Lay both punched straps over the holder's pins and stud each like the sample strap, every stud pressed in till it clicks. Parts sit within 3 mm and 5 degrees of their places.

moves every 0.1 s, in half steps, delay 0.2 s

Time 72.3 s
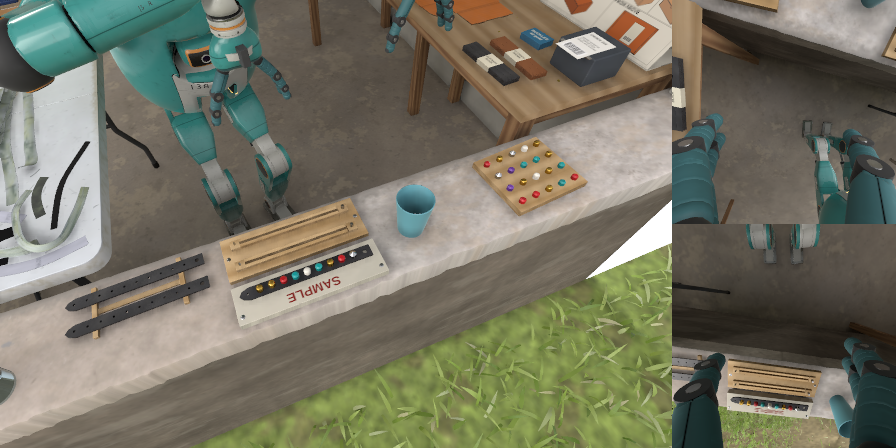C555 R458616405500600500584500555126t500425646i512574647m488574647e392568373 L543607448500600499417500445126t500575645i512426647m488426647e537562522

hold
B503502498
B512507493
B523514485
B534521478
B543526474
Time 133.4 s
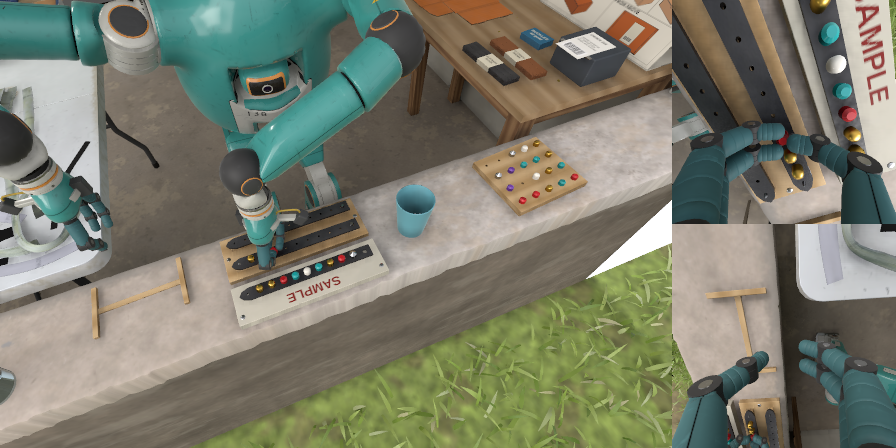C555 R391638346501600501464499593033t500475645i512524646m488524647e335566392 L466662349500600499495499400001t500511628i512492629m488492629e524580390

hold
L502510500
L502500500
L500500500t500499501i500499501m500499501
Lt500502501i500496501m500496501
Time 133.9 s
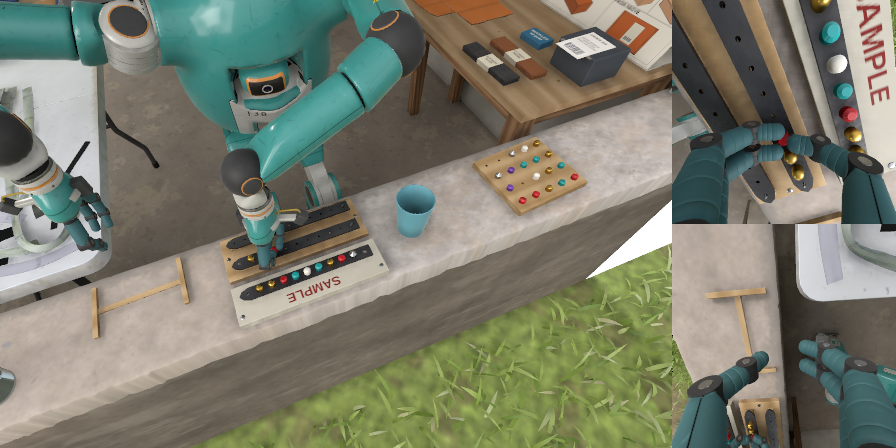C555 R391639346501600501464499593033t500475645i512524646m488524647e335566392 L466662349500600499495499400002t500512628i512492629m488492629e525580390

Lt500504501i500493501m500494501
Lt500505501i500493501m500493501
hold
L500498500m500498500
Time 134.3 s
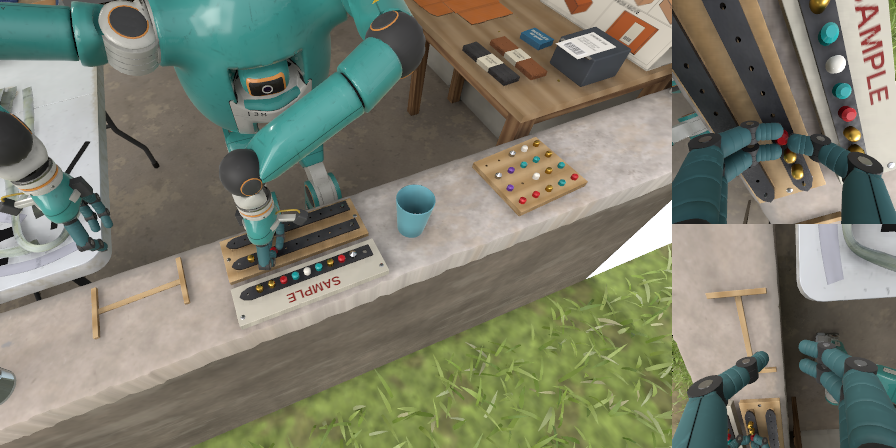C555 R391639346501600501464499593033t500475645i512524646m488524647e335566392 L466662349500600500495500400006t500513629i512489630m488489630e524580390

hold
L500498500
L500492500
L500482500
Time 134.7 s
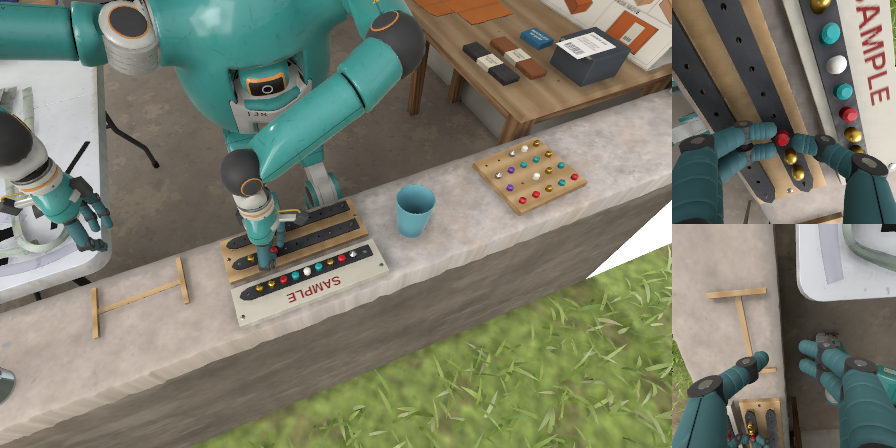C555 R391639346501600501464499593033t500475645i512524646m488524647e335566392 L466662349500600500495500400013t500516630i512485631m488485631e524580390

L503468503
L513456505
L532446512500502500500
L550444522502504500500
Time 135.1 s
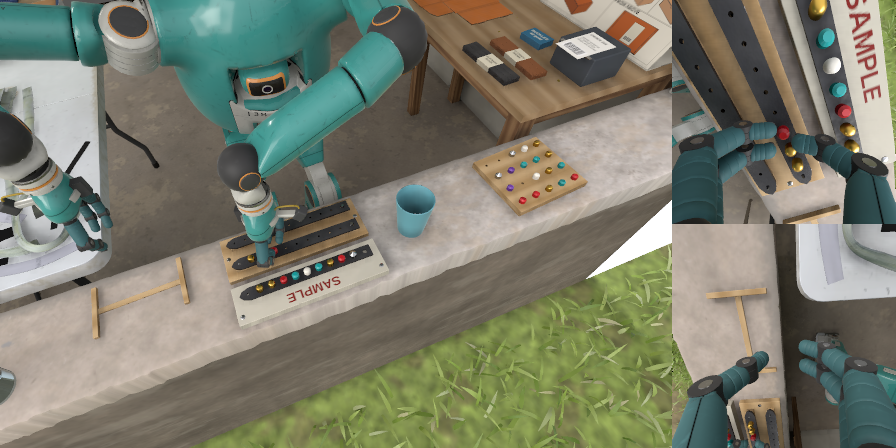C555 R391639346501600501464499593033t500475645i512524646m488524647e335566392 L466658349500600500495500400014t500516630i512485631m488485631e525578390

L571450531502504500500
L584458535502504500500
L590468536502506500500
L593476539500506500500
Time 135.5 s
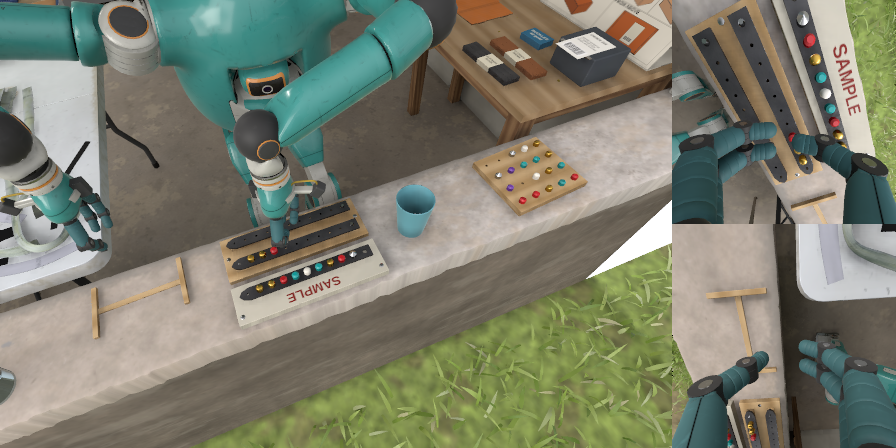C555 R391639346501600501464499593033t500475645i512524646m488524647e335566392 L477646354500600500493500400014t500516630i512485631m488485631e537570395

L595482539500506500500e581480556
L597486540502506500500e574484559
L596490537502506499500
L596494537502506499500
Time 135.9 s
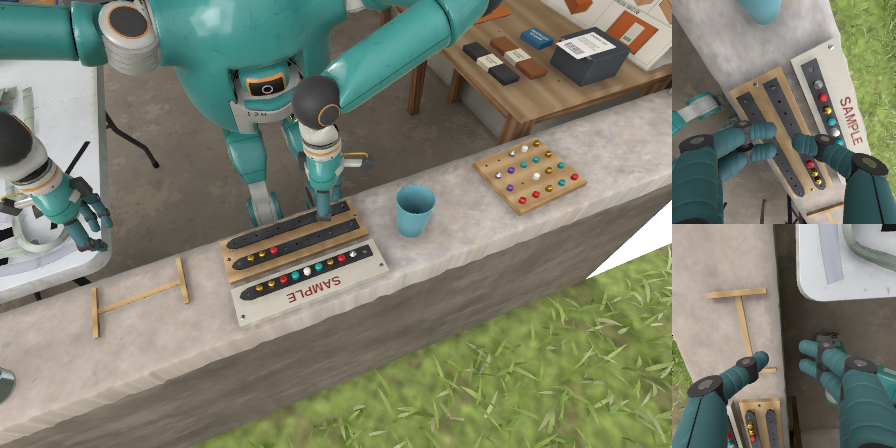C555 R391639346501600501464499593033t500475645i512524646m488524647e335565392 L498640362500600499488499401014t500516630i512485631m488485631e557565406

L596494537502506500500
L596496537500506500500
L598498538500506500500
L596500537502506500500e543500576
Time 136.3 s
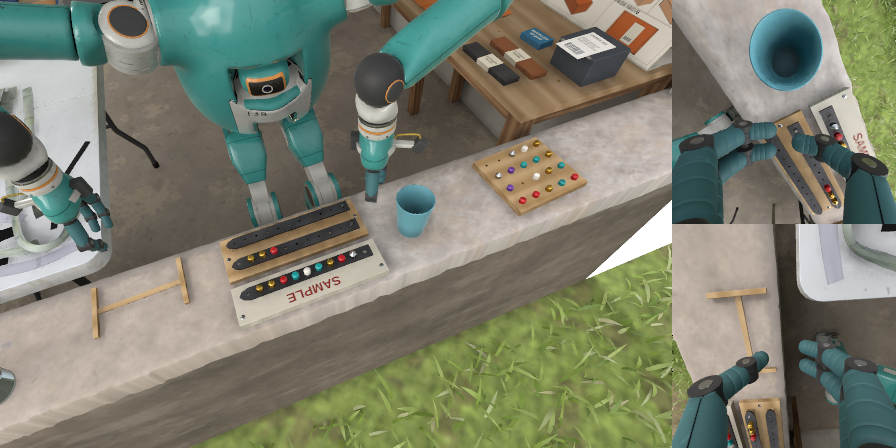C555 R391639346501600501464499593033t500475645i512524646m488524647e335565392 L519638370500600500483500401014t500516630i512485631m488485631e572564421

L596504537502506499500
L596504535500506498500
L598508536500504500500
L598512536500504500500
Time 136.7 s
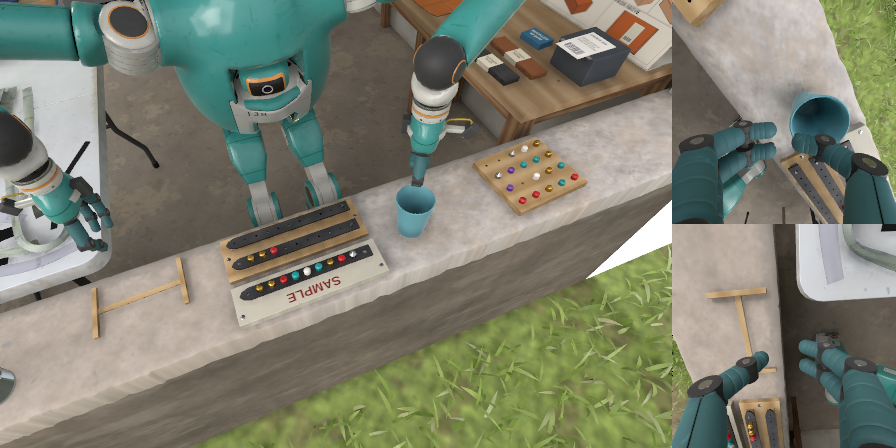C555 R391639346501600501464499593033t500475645i512524646m488524647e335566392 L541638378500600500479500402014t500516630i512485631m488485631e583565439

L596514535
L596516537500504498500
L594520537
L594522537500502500500e506504553
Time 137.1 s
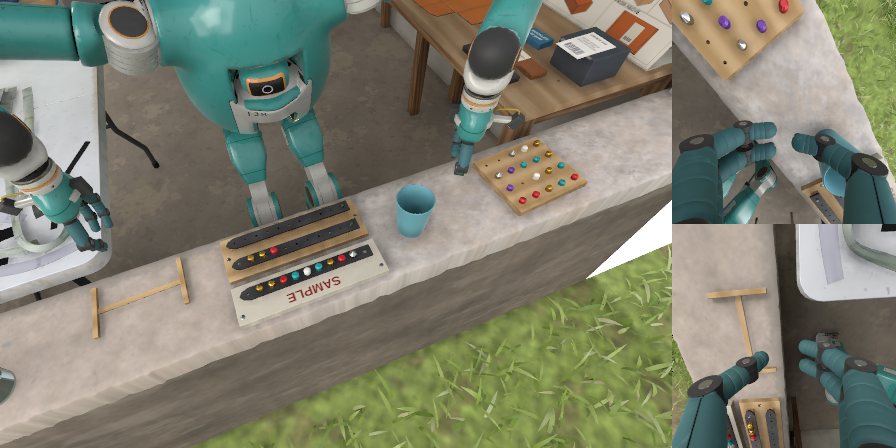C555 R391639346501600501464499593033t500475645i512524646m488524647e335566392 L563640386499600500476500403014t500516630i512485631m488485631e589569456

L592522537500502500500e503502546
L586522535
L578524533500502498500
L571524531
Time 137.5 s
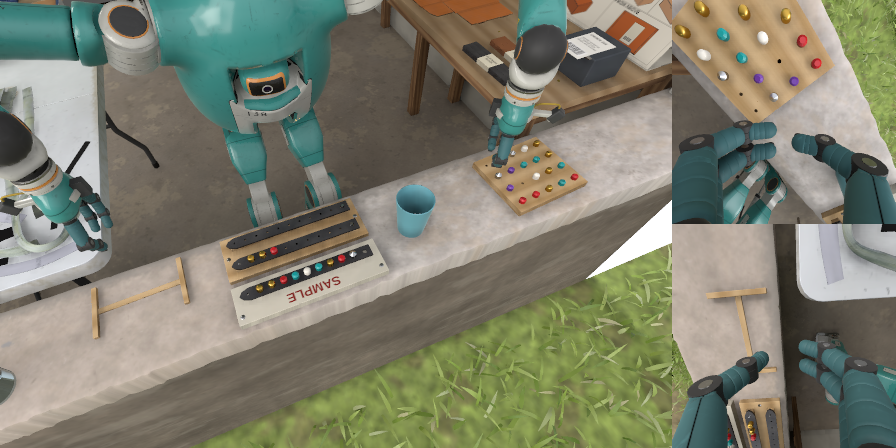C555 R391639346501600501464499593033t500475645i512524646m488524647e335565392 L584645394499600500474499404014t500516630i512485631m488485631e591570468

L560524525500502500500
L547524519
L532524514
L520524509
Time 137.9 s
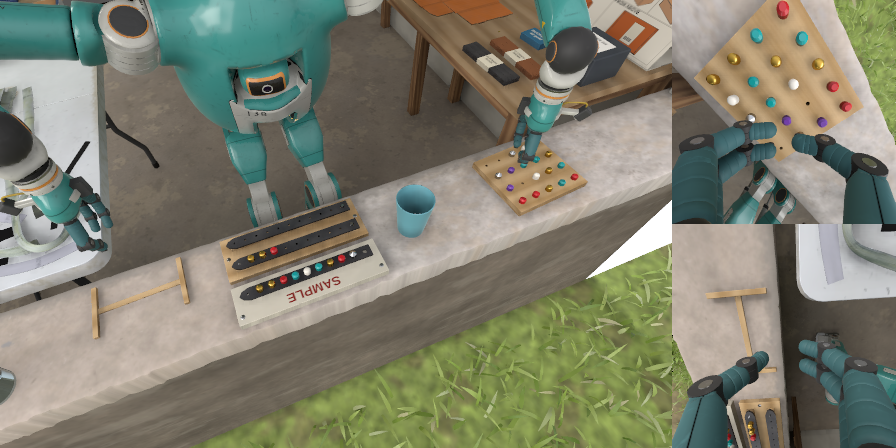C555 R391639346501600501464499593033t500475645i512524646m488524647e335565392 L600650401499600500472500404014t500516630i512485631m488485631e591572473

L511520505
L504512501
L500506500
hold
